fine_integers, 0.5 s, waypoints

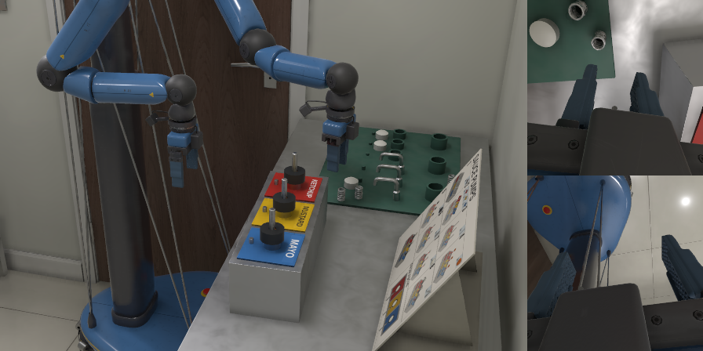R 162 -215 92, 0 0 -100, 0 -100 0, 94. L 534 -128 127, 0 0 -100, -27 -96 0, 38. Base. Camera 734 -1700 925, -21 86 -47, 97 24 1
16211,-21477,9193,31394,-78,14,9400,53437,-12817,12683,-31094,4253,14,3808,0,0,0

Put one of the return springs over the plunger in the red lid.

16213,-21496,9186,31391,-79,11,9400,54694,-10492,7917,-31323,223,-30,3808,1,-16,-1
